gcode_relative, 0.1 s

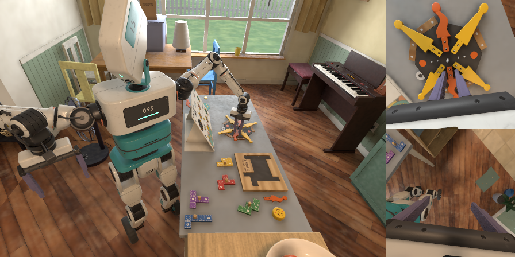R 240 -370 320, 0 0 -100, 0 -100 0, 128. L 136 641 23, 0 0 -100, 85 53 0, 26. Base. Camera 833 -285 917, -62 48 -62, 59 81 3

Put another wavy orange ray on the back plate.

T2 G91 G1 X5.7 Y-3.3 Z11.8 A0.0 B0.0 C-1.0 S20.5
